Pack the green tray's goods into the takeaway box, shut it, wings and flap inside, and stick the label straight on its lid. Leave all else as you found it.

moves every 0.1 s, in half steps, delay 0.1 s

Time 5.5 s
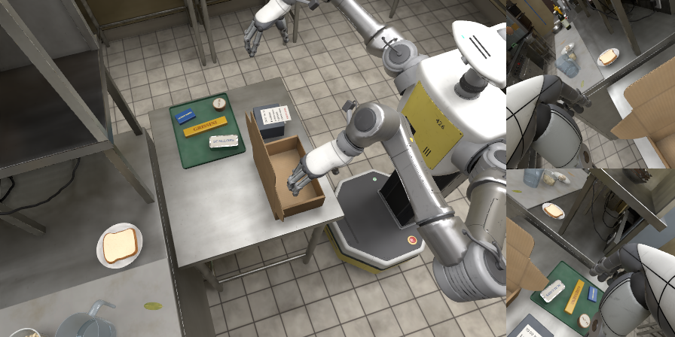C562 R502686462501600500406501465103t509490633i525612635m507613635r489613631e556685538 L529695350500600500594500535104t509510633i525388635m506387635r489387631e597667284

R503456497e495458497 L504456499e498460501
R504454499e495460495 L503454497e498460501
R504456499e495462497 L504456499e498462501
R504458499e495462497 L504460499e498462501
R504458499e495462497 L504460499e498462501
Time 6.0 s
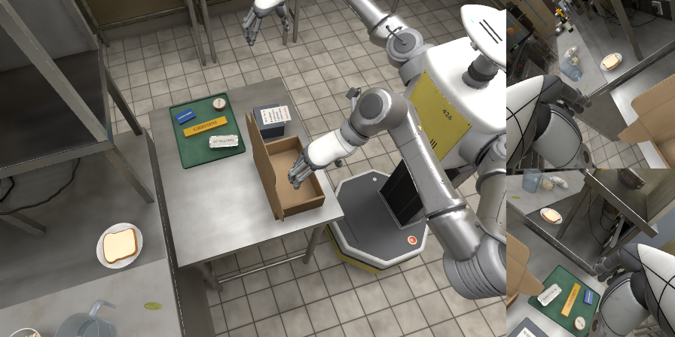C562 R502675462501600500406501465103t509490633i525612635m507613635r489613631e556674538 L529684350500600500594500535104t509510633i525388635m506387635r489387631e597656284

R504456499e495462497 L503456497e498462501
R504456499e493462496 L504456499e498460501
R504458499e495462497 L504458499e498460501
R504456499e495462497 L504458499e498462501
R504458499e495464497 L504458499e498464501
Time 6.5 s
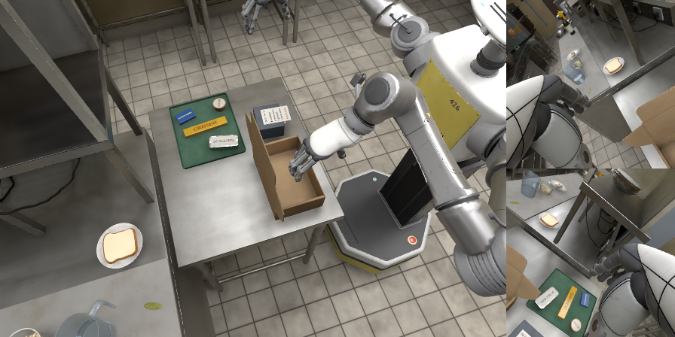C562 R502664462501600500406501465103t509490633i525612635m507613635r489613631e556663538 L529674350500600500594500535104t509510633i525388635m506387635r489387631e597645283

R504458499e495464497 L504460499e498464501
R504462499e495466497 L504462499e498464501
R504460499e495466497 L503460497e498466499
R504460499e493464498 L503458497e496464501
R504458499e496460499 L504460499e496462499
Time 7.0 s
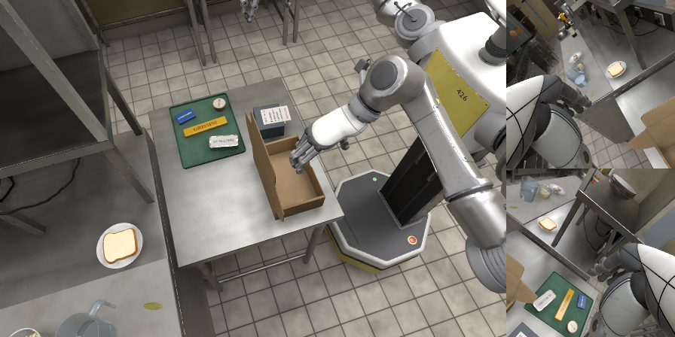C562 R502654462501600500406501465103t509490633i525612635m507613635r489613631e556653538 L529664350500600500594500535104t509510633i525388635m506387635r489387631e597636283

R504464499e501458502 L504466499e498462499
R504472499e500468500 L504472499e498470499
R504478499e496480499 L504478499e498480501
R504484499e493490496 L504486499e498490501
hold
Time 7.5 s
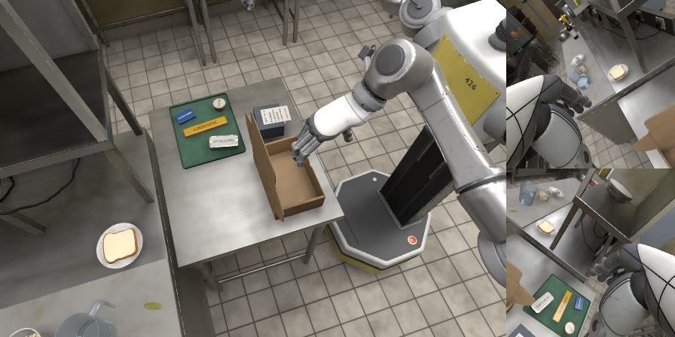C562 R502646462501600500406501465103t509490633i525612635m507613635r489613631e557644539 L529656350500600500594500535104t509510633i525388635m506387635r489387631e597627283

hold
hold
R506496498
L504496499
R504498499t500501500i500499500m500499500r500499500 L503496497502502499500t500499500i500501500m500501500r500501500
R496516499498492494500t501504501i500495501m500495500r500495500 L500500494507512494500t501495501i500505501m500505500r500505500
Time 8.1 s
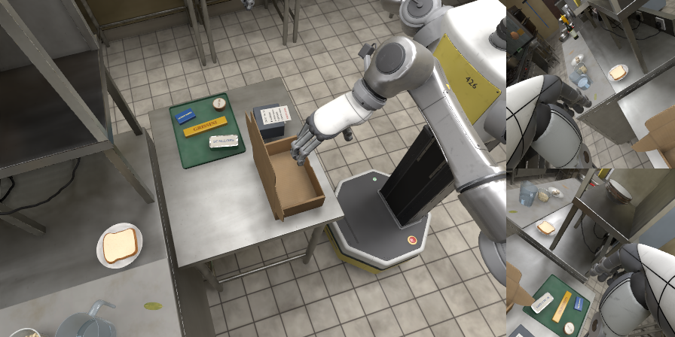C562 R502646462501600500406501465103t509490633i525612635m507613635r489613631e557643539 L529655350500600500594500535104t509510633i525388635m506387635r489387631e597626283

R487538497495480489500t501508500i500493500m500492500r500492500 L499506488513524486500t501494500i500506500
R475562499492472486500t502509500i500491500m500490500r500490500 L495508481524540481500t501495500i500505500m500505500r500505500
R465576501489468484500t502510500i500491500m500490500r500490500 L494508472534554480500t500496501i500501500m500501500r500503500
R462584504490468486500t501506500i500490500m500490500r500490500 L496508462542560486500t500499500i500501500m500502500
R460584505490472493500t501505500i500496500m500495500r500495500 L498510455546558493500
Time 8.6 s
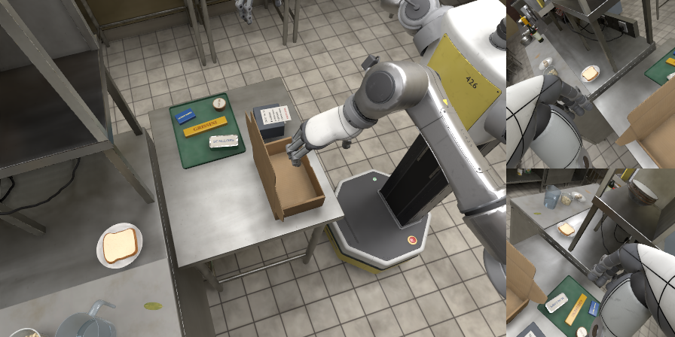C562 R498657462511599496414507449083t511501634i525601636m507601635r489601631e557649541 L528657348515598513599484507093t510503634i525394635m506393635r489393631e600633277

R460582505493478498500t501505500i500497500m500496500r500497500 L502514448550554501500
R460582505496480499500t500509500i500497500 L509522443552550506500t500501500i500499500
R460582505496484501500t500501500i500499500m500499500 L515538434554546514500
R460582505497488503500t500499500 L521554426555544518500
R461584503499492504500 L527574420550542523500
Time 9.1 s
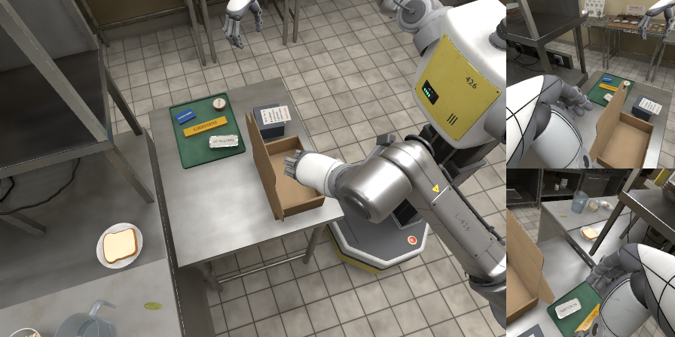C562 R486680463516598492427507432067t512510634i525593636m506594635r489595631e555663541 L529662336527586543589495455092t510503634i525395635m506394635r489394631e610654267

R459588501502494506500 L533590418543540529500
R459590501502496506500 L534598420532536535500
R461586501504496505500i500499500 L530598427521534540500
R463588500 L527600432511532547500
R462588496505502505500 L523600433504530553500e513574515
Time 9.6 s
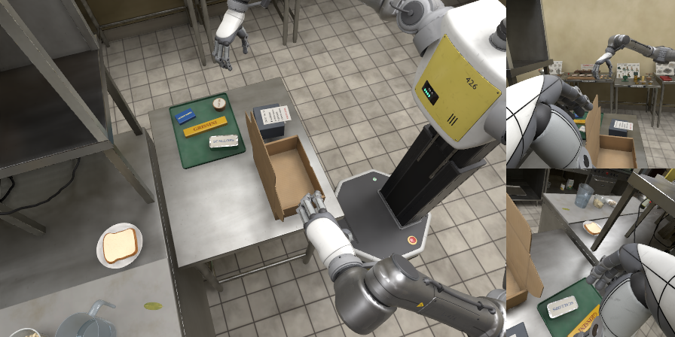C562 R475703464514599493432505427069t512508634i525594636m506594635r489595631e552677537 L535683317522576561564536433093t510503634i525394635m506394635r489394631e621683264

R461588494505504505500 L519600434499528556500e509562516
R462586492506504507500 L519600434496528561500e503558518
R464584489508504506500 L518596439494526562500e500556521
R465584487510506506500 L517590443494526562500e496548522
R465584485510506506500 L517582448492524560500
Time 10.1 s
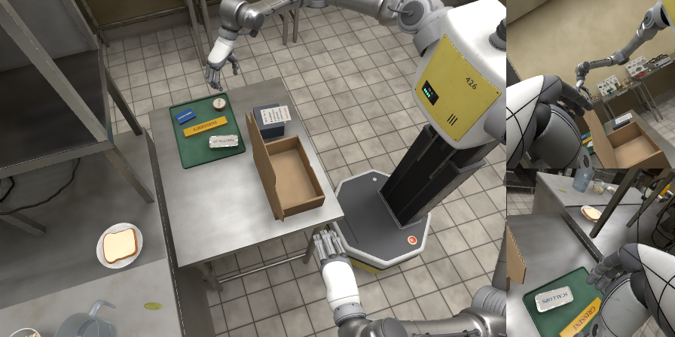C562 R464726463511599498430506429069t512508634i525593636m506594635r489595631e548689531 L538709300495580560521559422093t510503634i525394635m506394635r489394631e626700268

R464582483510506507500 L516576454493522556500
R471564485508504508500 L515560465494518545500
R482544488506504507500 L513542478495514533500
R492520494 L509520489497508518500
L506506498498502507500
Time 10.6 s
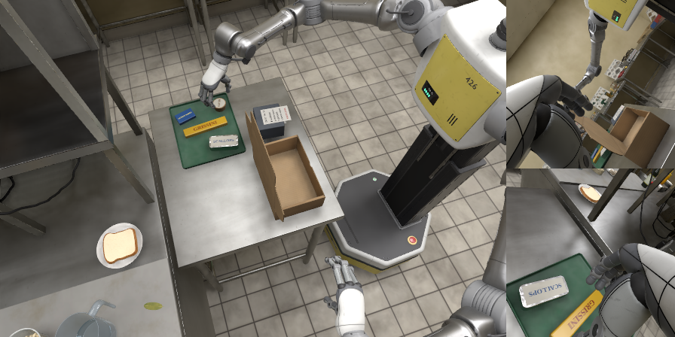C562 R456745459507600505427509432069t512508634i525593636m506594635r489595631e544699522 L540726289470574560480557420093t510503634i525394635m506394635r489394631e626708272

R502498501
L502498501
hold
hold
R504496499
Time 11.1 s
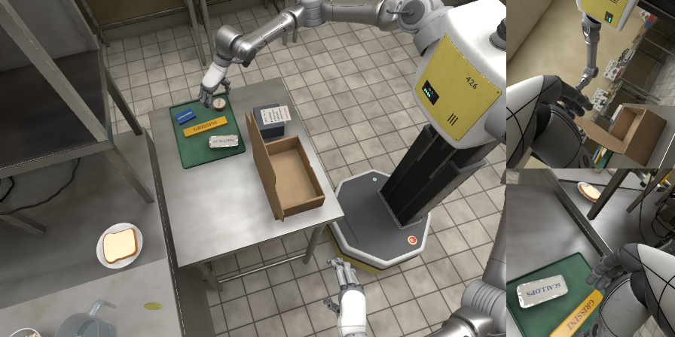C562 R455746459506600505426508433069t512508634i525593636m506594635r489595631e544699522 L541727288468574559478555420093t510503634i525394635m506394635r489394631e626709272

R504494501 L504498501
hold
hold
hold
hold
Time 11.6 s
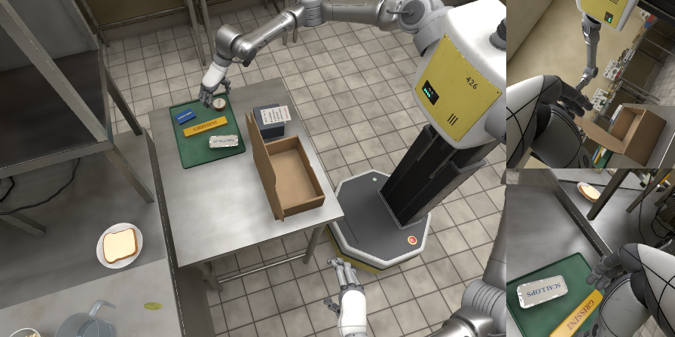C562 R455746459506600505426508433069t512508634i525593636m506594635r489595631e544699522 L541727288468574559478555420093t510503634i525394635m506394635r489394631e627709272

B504492500
B510479499
B517465498
R493508512499500498500 L492496515 B521457497
B522455498
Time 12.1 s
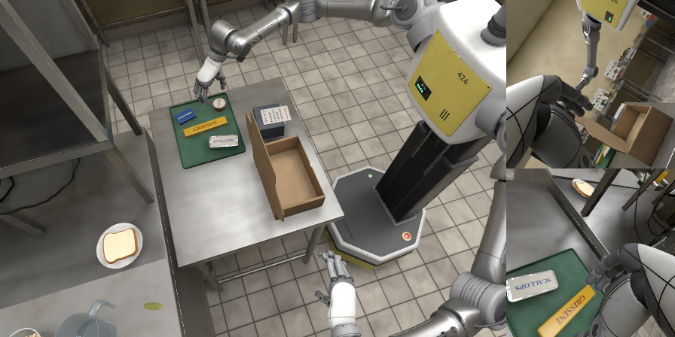C562 R448745467506600506426508433069t512508634i525593636m506594635r489595631e538699528 L533727295468573560478556420093t510503634i525394635m506394635r489394631e620709278

B518462498
B512474498
hold
hold
hold
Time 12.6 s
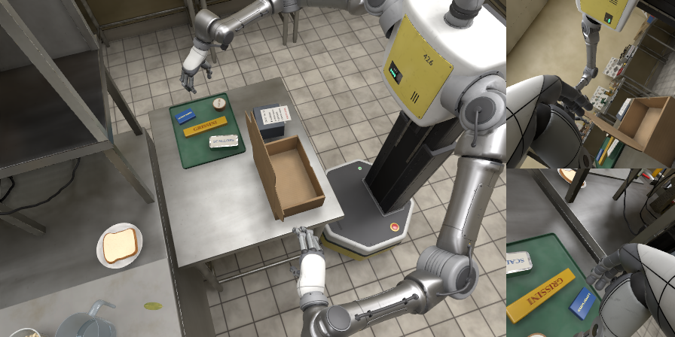C562 R437746480507600505426508433069t512508634i525593636m506594635r489595631e526699541 L521727308469574559477555420093t510503634i525394635m506394635r489394631e607709290

hold
L492498508
hold
hold
hold
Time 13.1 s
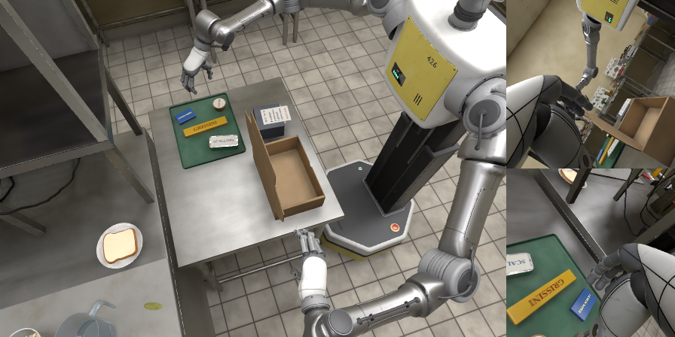C562 R437746479507600506426509433069t512508634i525593636m506594635r489595631e526699541 L520727308469574560477555420093t510503634i525394635m506394635r489394631e606709290

hold
hold
R485514500499514502500t500501500m500499500r500499500
R468532498495530505500t500502500r500497500
R458544499492548508500t500509500i500496500m500498500
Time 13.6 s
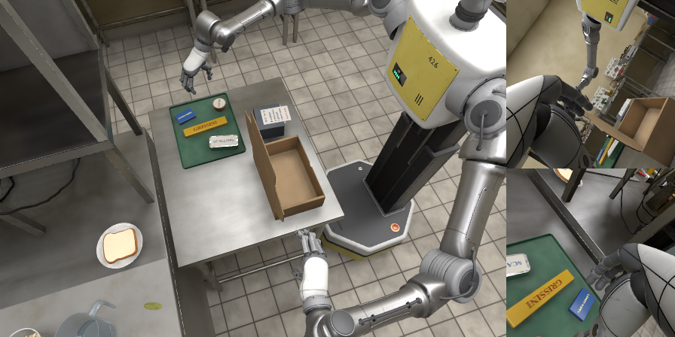C562 R435747479506600505422507438069t512508634i525593636m506594635r489594631e526700540 L521727307468574560477555420093t510503634i525394635m506394635r489394631e607709290

R454546498491562513500t500502500i500499500r500499500
R456546498489570513500t500504500i500498500m500498500r500499500
R460546497489572513500t500497500i500500499
R462544496489572511500i500499500
R465542495488572510500i500501500
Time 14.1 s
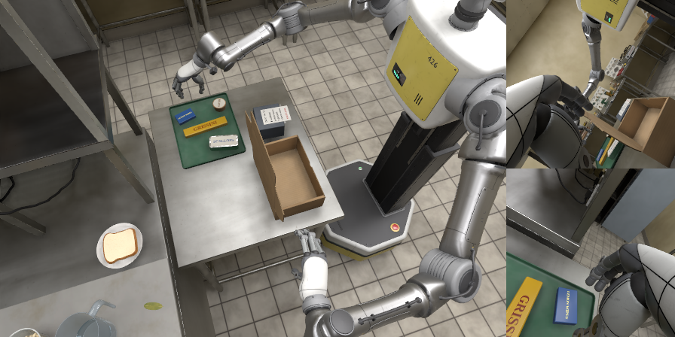C562 R423759478497600494401496490062t512512634i525591635m506591635r489592631e527715530 L521727308468574560477555420093t510503634i525394635m506394635r489394631e607709290

R467540495488570508500
R469538494489572505500
R472532495488572503500
R476528494490572503500
R479522498492572500500
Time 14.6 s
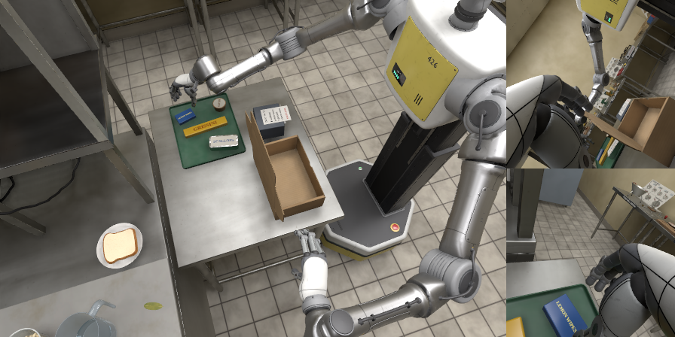C562 R414769477488598488414496551064t512511634i525592635m506591635r489592631e525726509 L521727307469574560477555420093t510503634i525394635m506394635r489394631e607709290

R482516497492568500500
R487510499494552500500
R492508500498536501500
R499504502500518500500
hold
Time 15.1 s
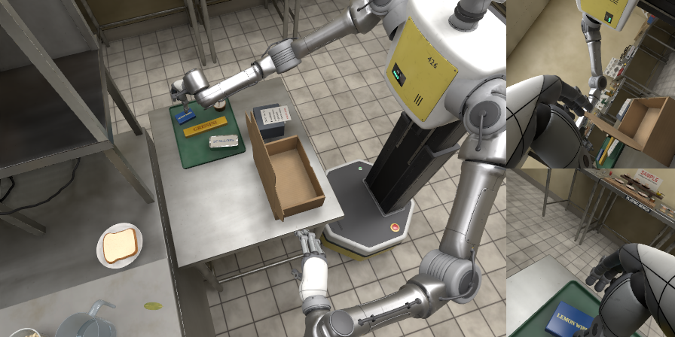C562 R409773476482598489446500584064t512511634i525592635m506591635r489592631e518723489 L521727307468574560477555420093t510503634i525394635m506394635r489394631e607709290

R503498503
hold
R502502501
R502514501500502500500
R502530501
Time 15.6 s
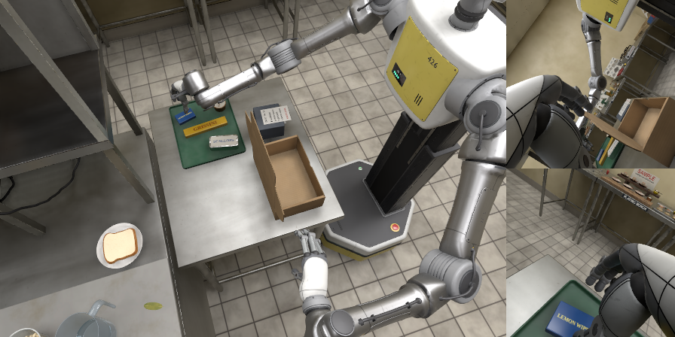C562 R409773476482598489447500585064t512511634i525592635m506591635r489592631e518722487 L521727307468574560477555420093t510503634i525394635m506394635r489394631e607709290

R502544499
R502552499
R502544499
R502532501t500502500i500498500m500498500r500498500
R504526501t501505500i500495500m500495500r500495500
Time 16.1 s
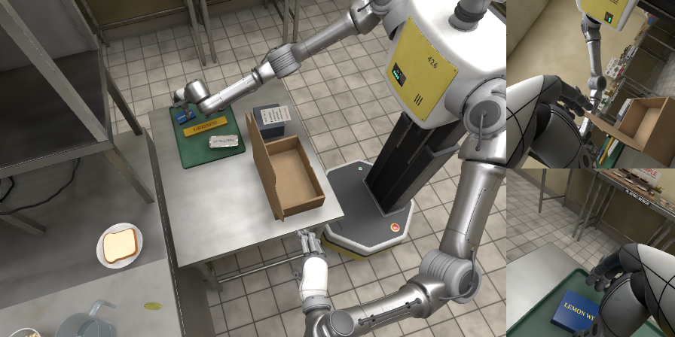C562 R409785476483598489447500585064t512511634i525592635m506591635r489592631e518722482 L521727307468574560477555420093t510503634i525394635m506394635r489394631e607709290

R505526503500502500500i500495500m500495500r500495500
R505520503t501505500i500495500m500495500r500495500
R502510501t501504500i500495500m500495500r500495500
R504504501t501504500i500495500m500495500r500495500
Rt500499500i500495500m500495500r500495500
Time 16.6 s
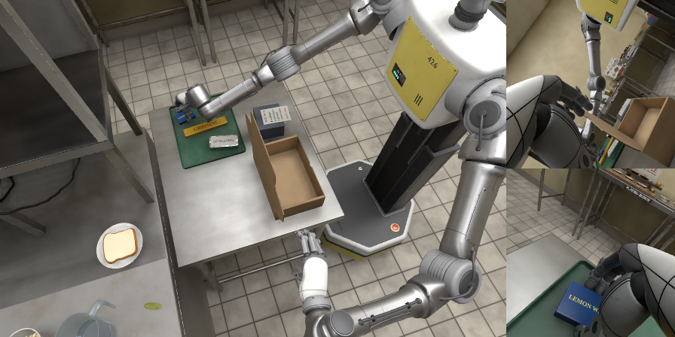C562 R409790476483598489448500586050t513517634i525584635m506584635r489584631e517721478 L521727307468574560477555420093t510503634i525394635m506394635r489394631e607709290

Rt500501500i500499500m500499500r500498500
Rt501509499i500497499m500499499
Rt501519498i499494499m500498499r500499500
Rt502522497i499491499m500495499r500498500
R505498505t501520497i499490499r500497499
Rt501520496i499488498m500492498r500496499
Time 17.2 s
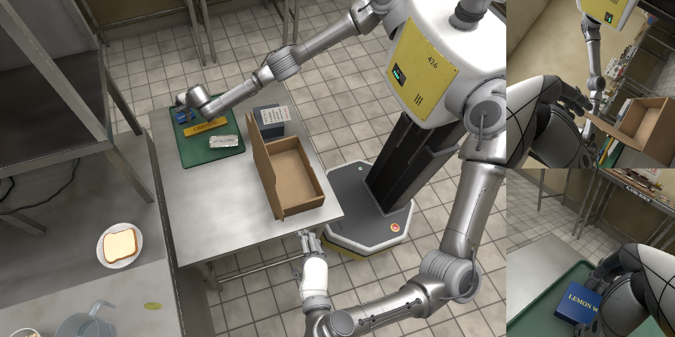C562 R409791475482598490448500586047t513519634i525582635m506582635r489582632e517721478 L521727307468574560477555420093t510503634i525394635m506394635r489394631e607709290

Rt501520496
Rt501520496r500497500
Rt501521496m500493499
Rt501521496
R507492502t501521496
R509478502500498500500t501521496r500496499
R514462504t501521496e511510539
